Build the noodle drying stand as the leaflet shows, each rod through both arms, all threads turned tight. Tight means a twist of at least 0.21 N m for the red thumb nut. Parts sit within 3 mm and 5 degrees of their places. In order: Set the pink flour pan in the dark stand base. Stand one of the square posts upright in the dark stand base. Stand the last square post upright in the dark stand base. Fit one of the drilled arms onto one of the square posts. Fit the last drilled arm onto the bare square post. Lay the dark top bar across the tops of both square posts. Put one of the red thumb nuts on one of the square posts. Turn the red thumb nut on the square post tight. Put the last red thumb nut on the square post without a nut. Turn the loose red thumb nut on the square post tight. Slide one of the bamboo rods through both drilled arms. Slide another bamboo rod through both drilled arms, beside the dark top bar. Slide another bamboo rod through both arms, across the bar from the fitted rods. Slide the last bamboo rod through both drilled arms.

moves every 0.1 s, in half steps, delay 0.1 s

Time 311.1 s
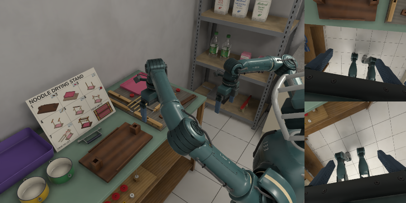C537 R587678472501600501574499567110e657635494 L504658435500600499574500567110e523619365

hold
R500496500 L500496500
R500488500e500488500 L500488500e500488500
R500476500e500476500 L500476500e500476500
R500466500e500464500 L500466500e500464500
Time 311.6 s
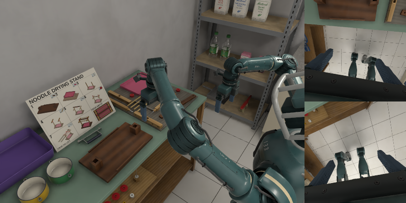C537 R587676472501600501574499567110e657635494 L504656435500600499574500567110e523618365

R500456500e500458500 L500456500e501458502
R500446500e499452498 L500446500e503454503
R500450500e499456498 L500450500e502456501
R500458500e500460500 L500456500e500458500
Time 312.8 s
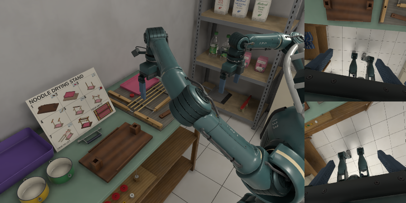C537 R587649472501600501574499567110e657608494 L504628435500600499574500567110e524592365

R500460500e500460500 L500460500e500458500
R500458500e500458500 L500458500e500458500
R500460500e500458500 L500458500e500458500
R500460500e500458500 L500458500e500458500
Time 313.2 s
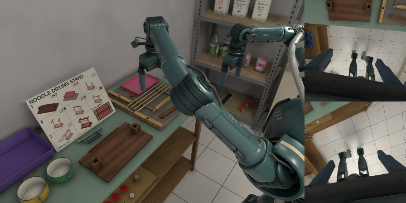C537 R587640472501600501574499567110e657600494 L504619435500600499574500567110e524583365

R500458500e500458500 L500458500e500458500
R500462500e501460502 L500462500e498460499
R500472500e501464502 L500472500e495462497
R500484500e501478502 L500486500e497476497
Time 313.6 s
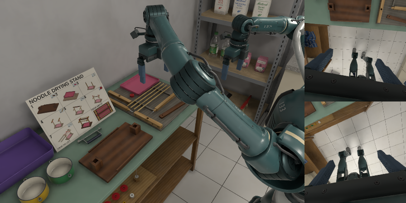C537 R587632472501600501574499567110e657591494 L504611435500600499574500567110e524575365

hold
hold
hold
hold
hold
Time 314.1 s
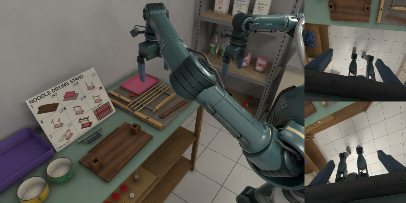C537 R587631472501600501574499567110e657588494 L504610435500600499574500567110e523572365

R500500500 B502500502
B507499511
B516499523
B526498537
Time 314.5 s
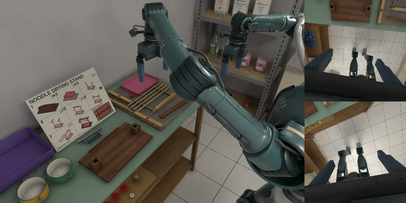C537 R584631472500600501573499569110e656588495 L502610434500600500573501569110e523572365

B535498549
B542497559
B547498567
B551498573
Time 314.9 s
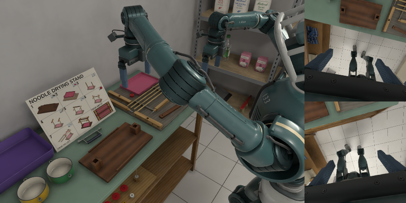C537 R561631476500600501562499579110e631588508 L485610426500600499562500579110e517572360

B554498577
B556498579
B555498578
B552498575
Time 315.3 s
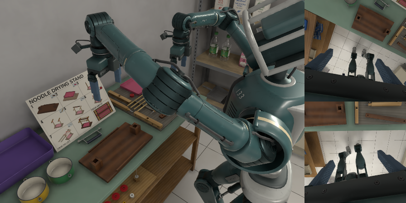C537 R524631474500600501542499591110e587588521 L462610408500600499542500591110e508572352

B548498569
B543498562
B536498552
B528498540
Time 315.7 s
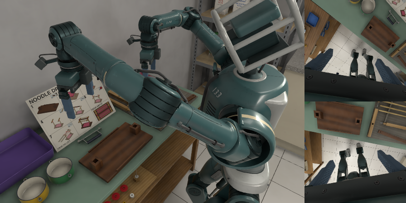C537 R494631466500600501524499597110e545588524 L446610389500600500524500597110e502572343

B519499527
B510499514
hold
hold
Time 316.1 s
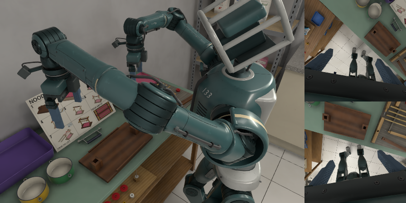C537 R484631462500600501517499599110e526588523 L441610382500600500517500599110e499572338

hold
hold
hold
hold
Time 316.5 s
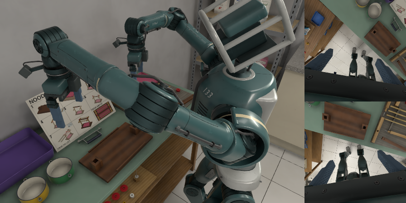C537 R484631462500600501517499598110e527588523 L441610382500600500517500598110e500572339

hold
L500518492518470499500
L498538484535442499500
L498554476544426493500
L501558479546424488500e516554403
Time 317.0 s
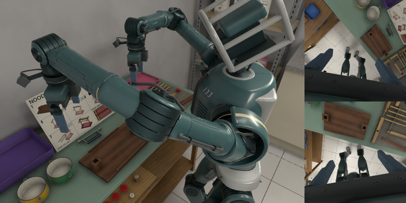C537 R484631462500600501517499598110e526588523 L441614381499599511498489599110e501574331

L506560484544424480500e520558410
L509560487545424474500
L510558491543426466500e522566426
L511558493543428460500e522566434
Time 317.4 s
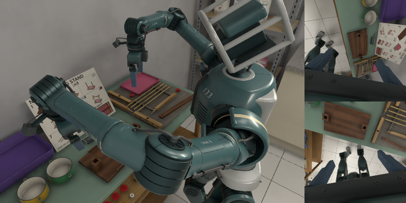C537 R484631462500600501517499598110e526588523 L442626377497591541445464575110e505585313

L513558495542430454500
L516558498543434450500e528564449
L516556500542438446500e528564456
L516554500540440440500
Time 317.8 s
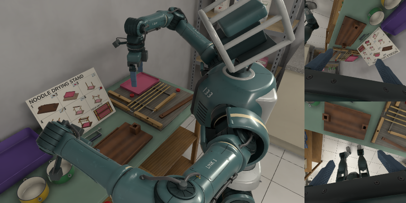C537 R484631462500600501517499598110e526588523 L445638376496575566407472526110e510599300

L518554504537444437500
L520554505536446433500
L522554507537450428500
L522554507537454426500
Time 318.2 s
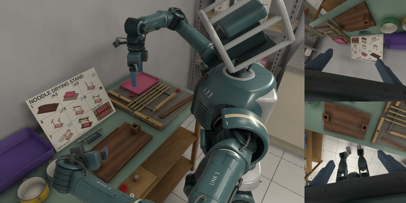C537 R484631462500600501517499598110e526588523 L448650377494556583403516482110e515609294

L523554510536458424500
L524554512536462422500
L526554512535466421500e503538495
L526552512533470419500e501536496
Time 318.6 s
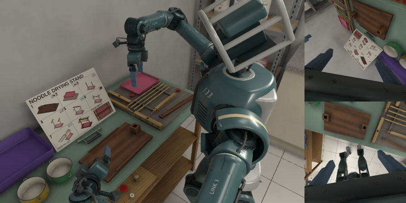C537 R484631462500600501517499598110e526588523 L453661379492536593436570468110e518617292

L527552516532474417500
L528552520532476415500
L530554519533480413500
L530554521533482413500
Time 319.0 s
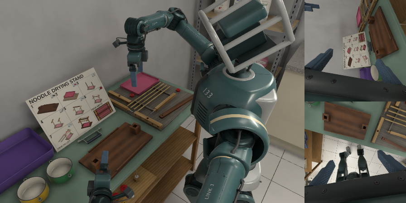C537 R484631462500600501517499598110e526588523 L458672383489518598494598482110e517624292

L531556523531486413500
L533558524531490413500
L534558526531492413500
L535560530531494413500
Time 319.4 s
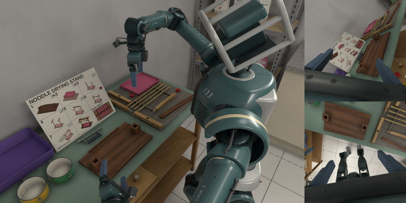C537 R484631462500600501517499598110e526588523 L465683387486502599555583507110e513631295

L537560532530496416500
L538560534528498418500
L533552531524500427500
L525540524520502441500
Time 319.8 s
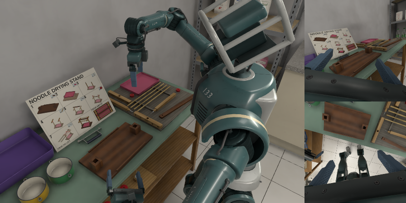C537 R484631462500600501517499598110e526588523 L472696394480490597592532522110e508642302

L514522515512502466500
hold
hold
hold
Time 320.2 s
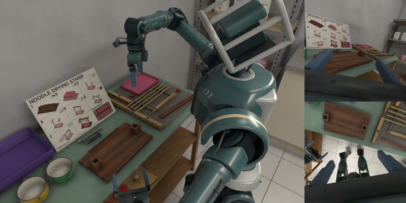C537 R484631462500600501517499598110e526588523 L475701397478486597597503523110e506648306

hold
R501502498498502499500
R504506491493506496500
R505508486488510493500
R507510480481516491500
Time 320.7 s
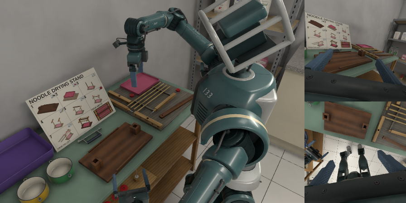C537 R485631461501600499519501598110e526589523 L475701397478486597597504523110e506648306

R510512475476520486500
R510514468472524480500e493534514
R511512464469530475500e494540516
R512510460463536470500e496546518
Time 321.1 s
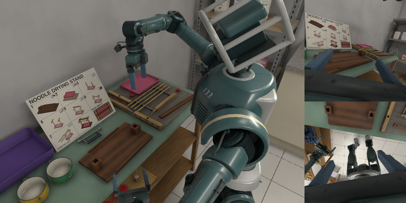C537 R486634456510598482533514593110e526594525 L475701397478486597597504523110e506647306

R512504458460540467500e501550520
R510496458458546459500e504554522 L500500500
R504488460458550451500e506556521
R496482462456554443500e510558522
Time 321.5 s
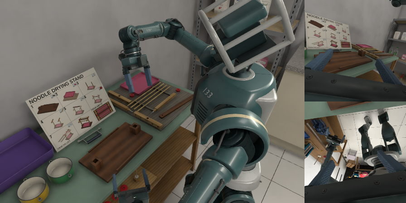C537 R489635447522585452563525574110e525604529 L475701397478486597597504523110e506647306

R488474468454556435500e514564523
R478468479452560426500e518568522
R465464495452560418500e525568524
R449462511451560409500e533566524
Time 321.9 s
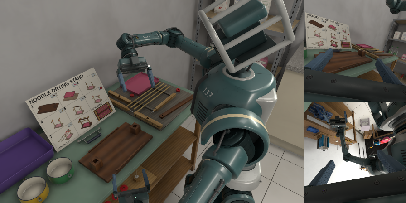C537 R487630440527551418594505534110e528616534 L475701397478486597597504523110e506648306

R435464529449558402500e537566521 Le497498503
R422474549447556394500e542566520
R412488573444554389500e551560520
R405508595441552385500e555554519
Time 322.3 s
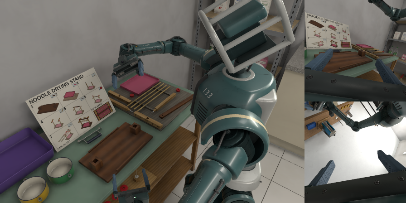C537 R474623445506505400583445502110e535630538 L475701397478486597597504523110e506647306

R402526617436548382500e560552517
R405550636429546380500e564546516
R414576653424546381500e568536515
R430600667418546385500e570528513
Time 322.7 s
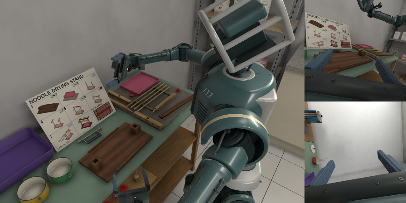C537 R454629469459475412516403520110e547641542 L475701397478486597597504523110e506647306

R449622677413546388500e569522511
R473642681408548394500e569514511
R499654678406550401500e567504509
R522656680408556410500e564496508
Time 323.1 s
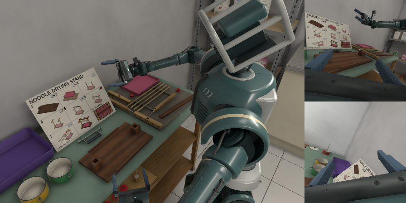C537 R443653505415485449464445575110e562645545 L475701397478486597597504523110e506647306

R537644695423566421500e555494506
R537606705453572440500e540500502
R530554703489566457500e522506498
R530520686512554466500e511514495
